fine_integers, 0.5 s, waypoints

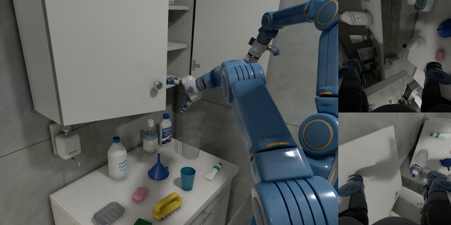R 430 -612 1487, 42 -41 -81, 1 90 -44, 115, tips 0 -72 116, 15 70 117, -15 70 117. L 601 -256 1356, 83 20 -52, -50 -12 -86, 115, tips 0 72 116, 15 -71 117, -15 -71 117. Camera 6 542 1704, 57 -72 -40, -78 -63 3
42978,-61204,148679,-1266,26428,-6227,11460,0,-7168,11573,1528,7048,11741,-1528,7048,11741,60105,-25636,135620,-17375,13806,-7760,11460,0,7196,11558,1520,-7065,11729,-1520,-7065,11729

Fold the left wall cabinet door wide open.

45655,-60391,148616,1000,25869,-4984,11391,0,-6668,11573,1528,6448,11741,-1528,6448,11741,60442,-23130,135655,-17630,13352,-7487,11460,0,7198,11557,1520,-7068,11728,-1520,-7068,11728
